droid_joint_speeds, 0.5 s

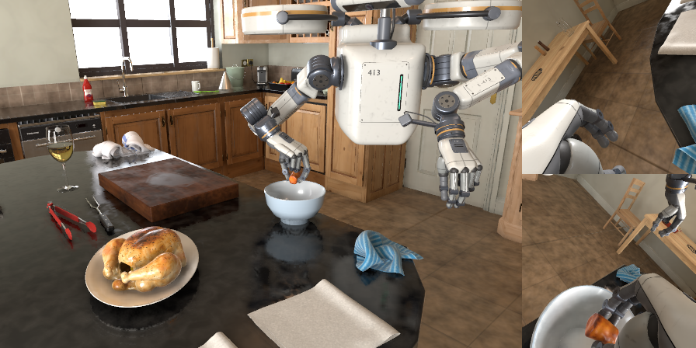R joints -31 39 39 130 92 -97 -56, 228 -256 130, -5 9 -100, 36 93 6, 22, tips 15 24 125, 24 62 125, 6 60 126, -10 43 56, -22 42 51. L joints 107 34 -124 120 50 -67 106, 448 96 153, 1 0 -100, -99 -11 -1, 29, tips 15 -25 124, 23 -69 125, 7 -69 125, -10 -40 66, -21 -39 60. Torso joints 718. Camera 1382 -249 511, -95 -9 -31, -9 100 -2

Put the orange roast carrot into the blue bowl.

[-0.01, -0.12, -0.30, -0.28, -0.27, 0.21, -0.35, 0.92, 0.000, 0.000, 0.000, 0.000, 0.000, 0.000, 0.000, 0.000, 0.000, 0.000, 0.000, 0.000, 0.000, 0.000, 0.000, 0.00, 0.00, 0.00, 0.00, 0.00, 0.00, 0.00, 0.69, 0.000, 0.000, 0.000, 0.000, 0.000, 0.000, 0.000, 0.000, 0.000, 0.000, 0.000, 0.000, 0.000, 0.000, 0.000, 0.000]
